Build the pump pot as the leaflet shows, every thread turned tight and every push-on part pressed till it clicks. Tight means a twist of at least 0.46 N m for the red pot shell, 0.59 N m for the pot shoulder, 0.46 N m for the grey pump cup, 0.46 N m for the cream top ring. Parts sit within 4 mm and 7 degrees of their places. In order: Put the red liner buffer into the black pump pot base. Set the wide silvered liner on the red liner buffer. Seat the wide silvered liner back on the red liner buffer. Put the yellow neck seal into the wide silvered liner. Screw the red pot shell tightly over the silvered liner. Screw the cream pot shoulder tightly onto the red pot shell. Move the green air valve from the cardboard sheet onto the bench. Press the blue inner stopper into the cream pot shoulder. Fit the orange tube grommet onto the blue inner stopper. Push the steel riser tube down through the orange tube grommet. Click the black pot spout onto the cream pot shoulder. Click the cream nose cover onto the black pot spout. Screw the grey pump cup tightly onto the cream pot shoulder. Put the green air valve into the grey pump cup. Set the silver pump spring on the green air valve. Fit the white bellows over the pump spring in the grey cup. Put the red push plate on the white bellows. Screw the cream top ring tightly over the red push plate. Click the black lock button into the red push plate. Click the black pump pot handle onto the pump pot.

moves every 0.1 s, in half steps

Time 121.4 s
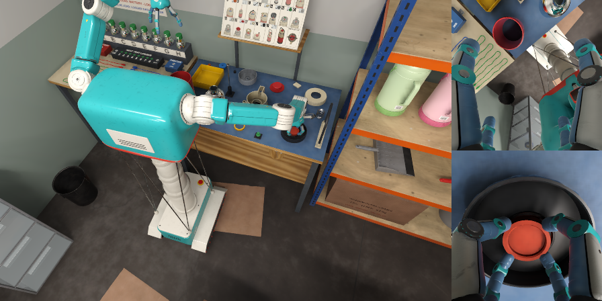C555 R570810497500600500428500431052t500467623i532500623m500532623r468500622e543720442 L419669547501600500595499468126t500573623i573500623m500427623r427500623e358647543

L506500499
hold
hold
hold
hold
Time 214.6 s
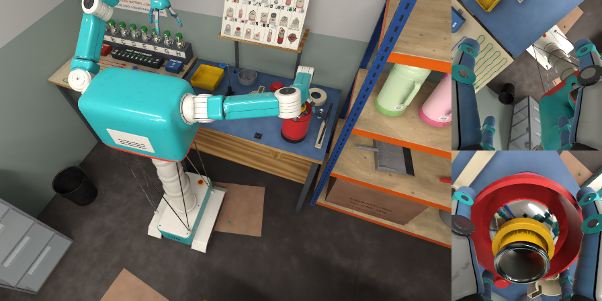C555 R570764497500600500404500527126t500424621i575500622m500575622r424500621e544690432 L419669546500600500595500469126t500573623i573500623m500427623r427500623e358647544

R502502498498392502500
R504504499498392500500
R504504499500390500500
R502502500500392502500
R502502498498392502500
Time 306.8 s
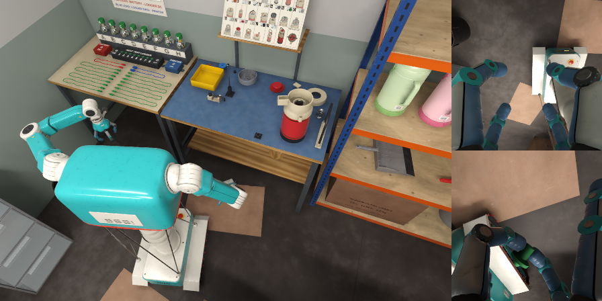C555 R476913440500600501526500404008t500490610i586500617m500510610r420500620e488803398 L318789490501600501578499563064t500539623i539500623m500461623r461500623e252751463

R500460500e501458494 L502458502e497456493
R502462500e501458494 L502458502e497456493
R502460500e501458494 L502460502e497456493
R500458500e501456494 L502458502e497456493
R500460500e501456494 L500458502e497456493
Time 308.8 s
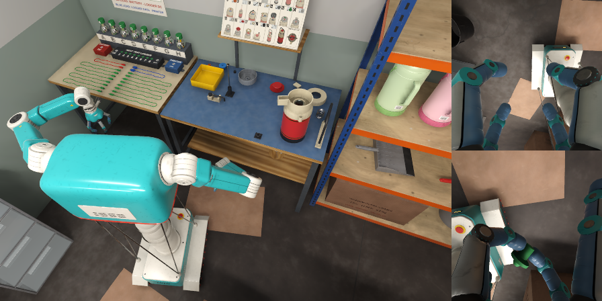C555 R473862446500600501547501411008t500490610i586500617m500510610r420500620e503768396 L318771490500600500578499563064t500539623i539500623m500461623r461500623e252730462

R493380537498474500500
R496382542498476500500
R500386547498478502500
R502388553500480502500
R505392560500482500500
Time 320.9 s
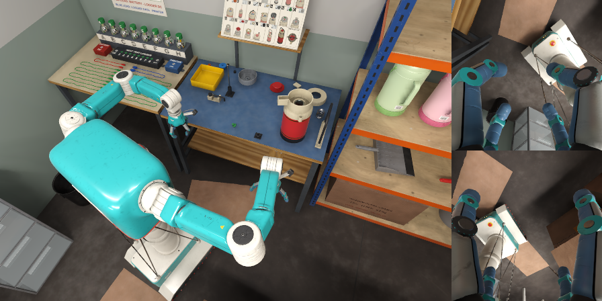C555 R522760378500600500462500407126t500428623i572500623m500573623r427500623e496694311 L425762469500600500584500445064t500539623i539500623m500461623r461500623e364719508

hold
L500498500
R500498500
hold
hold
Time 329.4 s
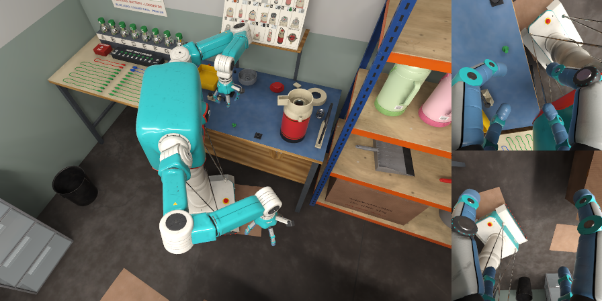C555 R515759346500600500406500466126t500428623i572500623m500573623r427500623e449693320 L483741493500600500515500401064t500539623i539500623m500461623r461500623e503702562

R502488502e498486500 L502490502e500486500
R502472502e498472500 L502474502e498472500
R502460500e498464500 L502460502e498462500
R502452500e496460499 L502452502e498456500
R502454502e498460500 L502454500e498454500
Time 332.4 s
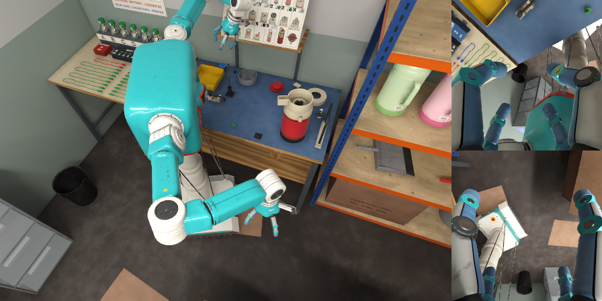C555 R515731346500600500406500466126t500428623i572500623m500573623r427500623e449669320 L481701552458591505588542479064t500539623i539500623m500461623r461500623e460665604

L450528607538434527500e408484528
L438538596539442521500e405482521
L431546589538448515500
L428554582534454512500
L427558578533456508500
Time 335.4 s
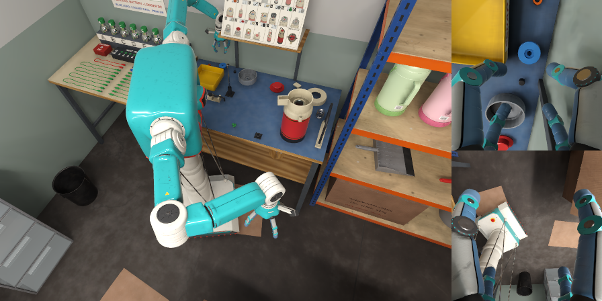C555 R515737346500600500406500466126t500428623i572500623m500573623r427500623e449674319 L475774640500600500453500588064t500539623i539500623m500461623r461500623e429673611

R502558502e500544500 L502558502e498550502
R504554503e500542500 L502556502e500548502
R504548503e500538500 L502552502e500544500
R504544501e500534502 L504546501e498540500
R502544500e500534502 L502544500e498540500
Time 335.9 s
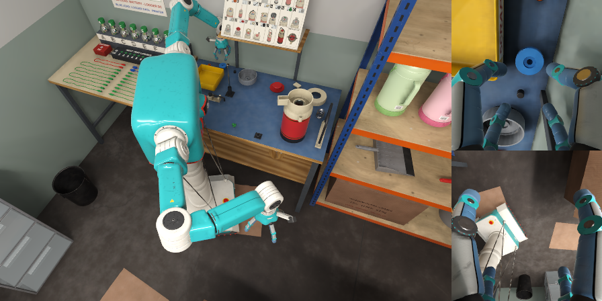C555 R515751346500600500406500466126t500428623i572500623m500573623r427500623e449686319 L475788640500600500452500588064t500539623i539500623m500461623r461500623e429686612

R502542502e498534502 L502544502e498538500
R502542502e500532502 L502544502e498538500
R504540503e500530502 L502542502e498536500
R502536502e499526504 L502538502e498532498
R502524502e497518504 L504526501e496522497
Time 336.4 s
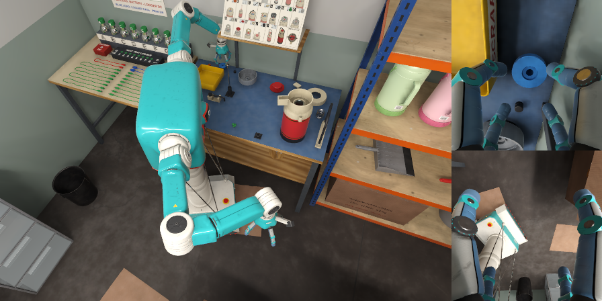C555 R515761346500600500406500466126t500428623i572500623m500573623r427500623e449696320 L476798640500600500452501588064t500539623i539500623m500461623r461500623e429697612

Le494508497
L500504502
hold
hold
hold
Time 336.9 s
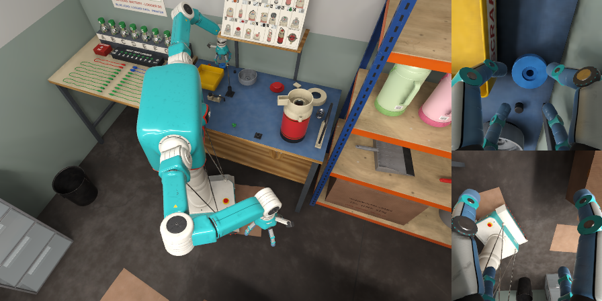C555 R515761346500600500406500466126t500428623i572500623m500573623r427500623e449697320 L476798640500600500452500588064t500539623i539500623m500461623r461500623e428699611

L497522508500514500500
L492538511500526500500t500497500i497500500m500503500r503500500
L494544509500522500500t500494499i491500498m500509498r509500498
L499538506500510500500t500497500i497500500m500503500r503500500
L502522502t500492498i489500497m500511497r511500497
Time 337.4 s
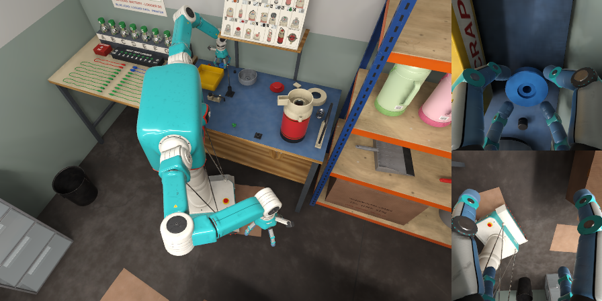C555 R515761346500600500406500466126t500428623i572500623m500573623r427500623e449697320 L474806641500600500465501594054t500534623i534500623m500466623r466500623e430704613

L502510502t500501501i502500501m500498501r498500501
hold
Lt500496499i495500499m500505499r505500499
Lt500482494i475500491m500525491r525500491
Lt500471487i461500479m500539479r539500479
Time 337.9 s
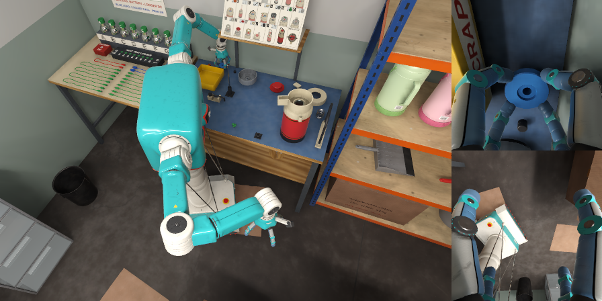C555 R515761346500600500406500466126t500428623i572500623m500573623r427500623e449697320 L474807642500600500465500594045t500530622i529500622m500471622r471500622e430704613

Lt500495499i492500498m500508498r508500498
Lt500483493i477500490m500523490r523500490
Lt500473487i464500479m500536479r537500479
Lt500471485i461500476m500539476r539500476
hold
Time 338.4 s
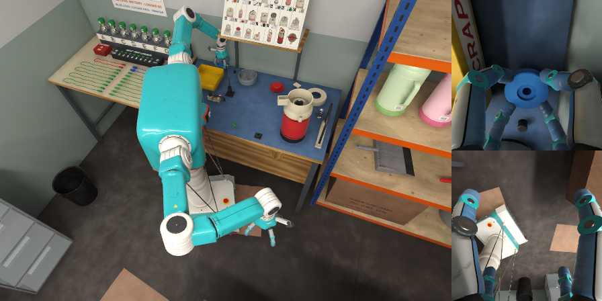C555 R515761346500600500406500466126t500428623i572500623m500573623r427500623e449697320 L474807642500600500465500594044t500529622i528500622m500472622r472500622e430704613

hold
L502494502
L502486500
L502490500
hold
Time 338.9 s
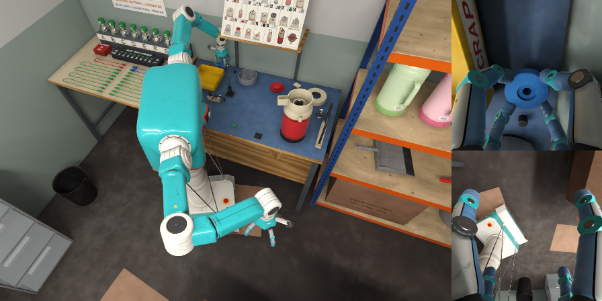C555 R515761346500600500406500466126t500428623i572500623m500573623r427500623e449697320 L474804641500600500465500594043t500529622i528500622m500472622r472500622e429703612

R504502503 L500504502
hold
L500502502
R502494502e498490500 L502494502e498490500
R502480502e498478500 L502482502e496478499
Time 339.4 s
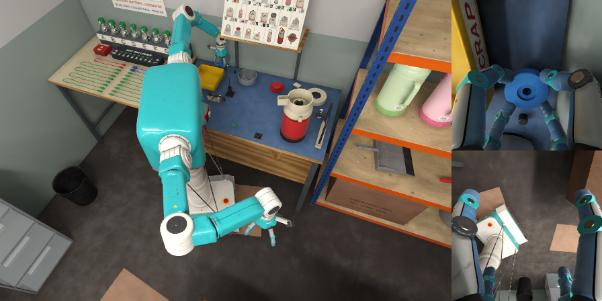C555 R515760346500600500406500466126t500428623i572500623m500573623r427500623e449697320 L474802642500600500465500594043t500529622i528500622m500472622r472500622e429702612

R502466502e498466500 L502470502e494466499
R502456502e498460500 L502458500e494456499
R502450502e498456500 L502452500e492450499
R504452501e498456500 L502454502e494452499
R504460501e498460500 L502462502e496456499
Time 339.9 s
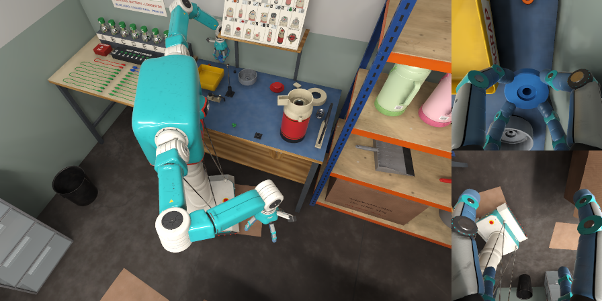C555 R515747346500600500406500466126t500428623i572500623m500573623r427500623e449687320 L474790642500600500465500594043t500529622i528500622m500472622r472500622e428691612

R504464503e498462500 L504466503e496460499
R502466502e498462500 L504466501e496460499
R502466502e498462500 L502466500e496460499
R502466502e498462500 L502466502e496460499
R502464502e498462500 L502466502e496460499
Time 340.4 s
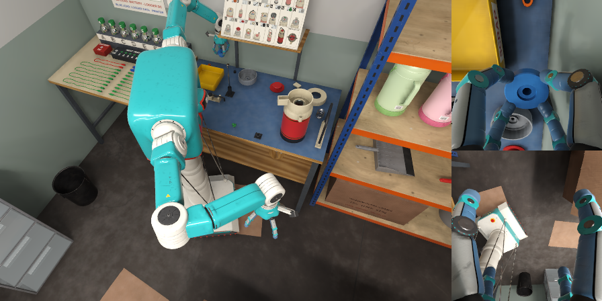C555 R515736346500600500406500466126t500428623i572500623m500573623r427500623e449677320 L474779642500600500465500594043t500529622i528500622m500472622r472500622e427681612

R502464502e498462500 L502466502e496460499
R504472503e500464500 L502474500e498466502
R504484503e500472498 L502488500e500478502
Re498484500 L502500502
hold
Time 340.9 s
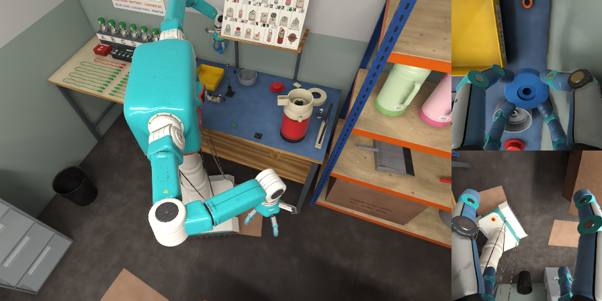C555 R515732347500600500406500466126t500428623i572500623m500573623r427500623e449670319 L474774642500600500465500594043t500529622i528500622m500472622r472500622e427675613

hold
hold
hold
L487512481500502500500
L469522458
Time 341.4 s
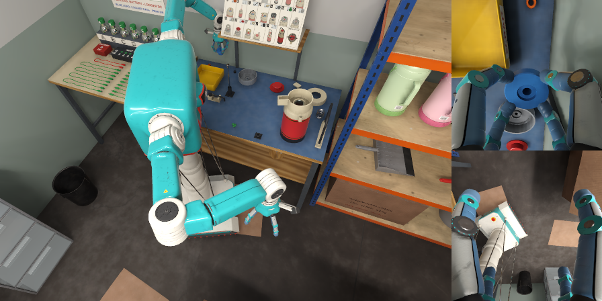C555 R515731347500600500406500466126t500428623i572500623m500573623r427500623e449670319 L472776639500600500466500594043t500529622i528500622m500472622r472500622e426674613

L453530436500504500500
L443534423500506502500
L439534410500508502500
L443530402500512500500
L454514396498514500500
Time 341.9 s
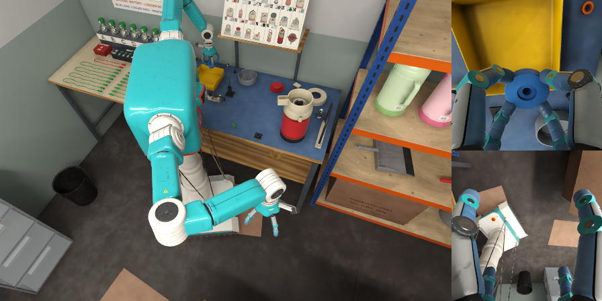C555 R515731347500600500406500466126t500428623i572500623m500573623r427500623e449671319 L456783615500600500474500597043t500529622i528500622m500472622r472500622e424667611

L470494395498516502500
L497466406498516502500
L521442416498516500500
L541426430500516500500
L554418441500516500500
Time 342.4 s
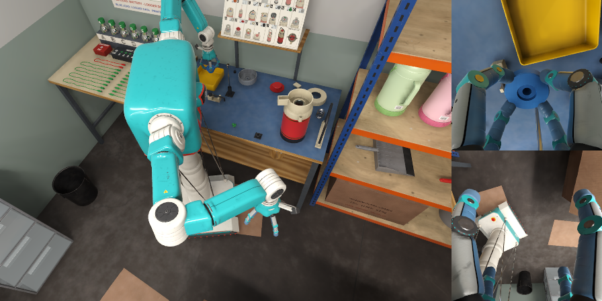C555 R515731346500600500406500466126t500428623i572500623m500573623r427500623e449671319 L460768592500600500489500599043t500529622i528500622m500472622r472500622e424656607

L560414450500516502500
L563414455498518502500
L565416455498520500500
L567416453498522500500
L567420447498526502500
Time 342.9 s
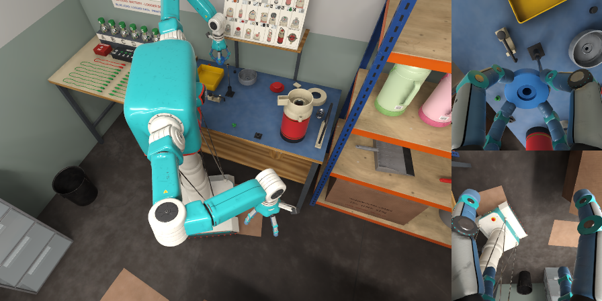C555 R515731346500600500406500466126t500428623i572500623m500573623r427500623e449670319 L477743578500600500508500600043t500529622i528500622m500472622r472500622e424649603

L566426441500532502500
L560436436500534500500
L553446434498534500500e562624540
L541462444500526500500e573604521
L530478459500518500500e564568506
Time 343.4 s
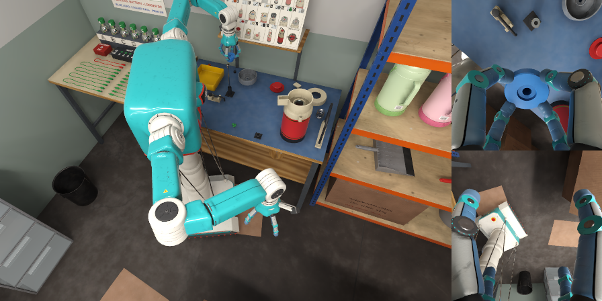C555 R515731347500600500406500466126t500428623i572500623m500573623r427500623e449670319 L490728561500600500534500594043t500529622i528500622m500472622r472500622e436674612

R502502500 L514492478e535536500
L505500495500502500500e510510500
hold
hold
hold
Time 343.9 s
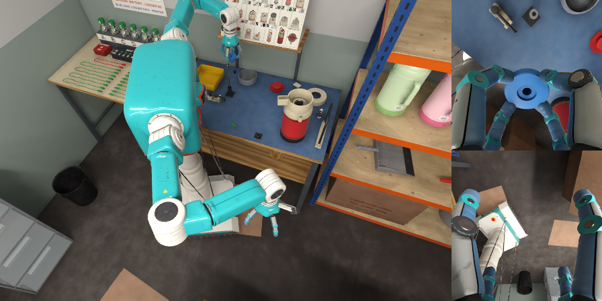C555 R515731346500600500406500466126t500428623i572500623m500573623r427500623e449670319 L491727559500600500537500593043t500529622i528500622m500472622r472500622e441679612

hold
hold
L502506502
hold
L504504503
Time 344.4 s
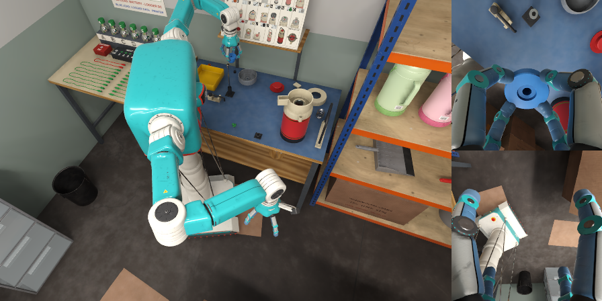C555 R515731346500600500406500466126t500428623i572500623m500573623r427500623e449670319 L491727559500600500537500593043t500529622i528500622m500472622r472500622e441679612

hold
hold
R502506502 L502506502
R502516502e498512500 L502518502e498510500
R502530502e498528500 L502532502e500526500
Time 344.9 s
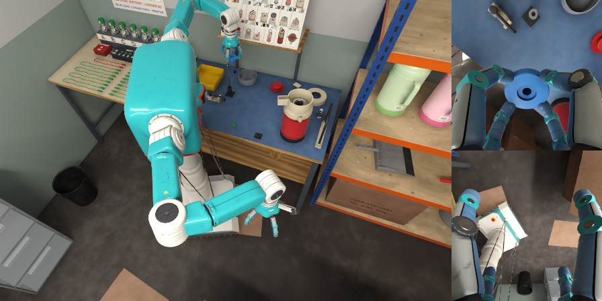C555 R515733346500600500406500466126t500428623i572500623m500573623r427500623e449672319 L491730559500600500537500593043t500529622i528500622m500472622r472500622e441680612

R504544503e500536500 L502544500e500538500
R504552503e500538500 L504554501e500542500
R502548502e500538500 L504550503e500540500
R502540502e498530502 L502540502e498532500
R502540502e500530502 L502542502e498534500
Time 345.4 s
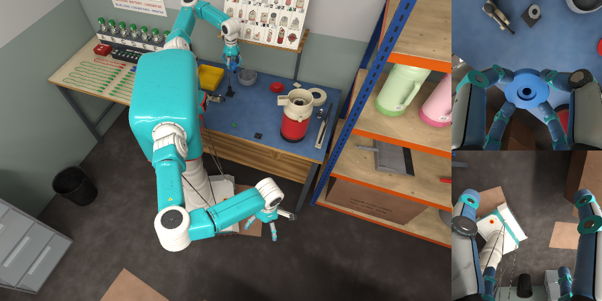C555 R515746346500600500406500466126t500428623i572500623m500573623r427500623e449682319 L491741559500600500537500593043t500529622i528500622m500472622r472500622e441691612

R502542502e500534502 L502544502e500536500
R502540500e500532502 L502542502e500534500
R504538501e500530502 L502538500e498532500
R504542503e500532502 L502544502e500536500
R502542502e500532502 L502544502e500536500
